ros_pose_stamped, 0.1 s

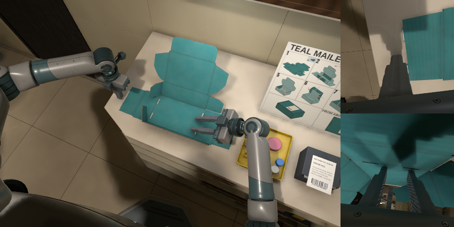R 541 -113 19, 12 83 -55, -99 14 0, 40. L 594 252 27, 1 7 -100, -13 -99 -7, 0. Base. Camera 145 -192 934, 41 19 -89, 27 -96 -9
right_pose: {position: {x: 0.5405, y: -0.1132, z: 0.0191}, orientation: {x: -0.578, y: 0.663, z: 0.312, w: 0.360}}
right_gripper: {position: 0.0402}
left_pose: {position: {x: 0.5937, y: 0.2518, z: 0.0272}, orientation: {x: -0.997, y: 0.065, z: -0.002, w: 0.034}}
left_gripper: {position: 0.0000}
base: {forward: 0.0000, left: 0.0000, turn_left: 0.000}

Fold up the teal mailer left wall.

right_pose: {position: {x: 0.5388, y: -0.1138, z: 0.0057}, orientation: {x: -0.582, y: 0.669, z: 0.305, w: 0.347}}
left_pose: {position: {x: 0.5957, y: 0.2473, z: 0.0131}, orientation: {x: -0.997, y: 0.065, z: -0.001, w: 0.034}}
